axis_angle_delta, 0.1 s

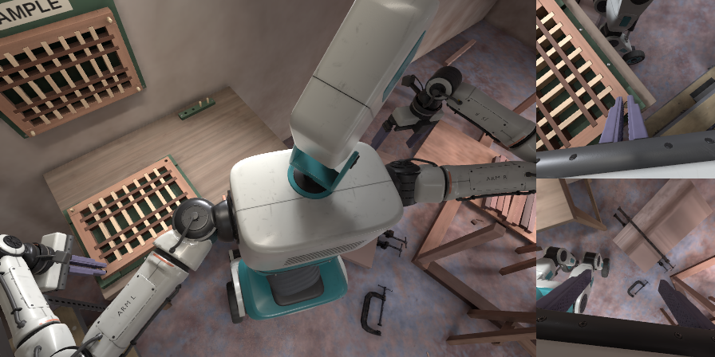R 225 -370 1039, 0 0 -100, 0 -100 0, 128. L 82 548 876, -2 -34 -94, -99 10 -2, 9. Base. Camera -162 194 1729, 45 -19 -87, -24 -97 9

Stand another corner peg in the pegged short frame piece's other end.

right position: 0.0 0.0 0.0
left position: 0.0 -0.1 -1.0; rotation: 0.81 -0.27 -0.53 0.1; gripper: 0.0
base: 0.0 0.0 0.0
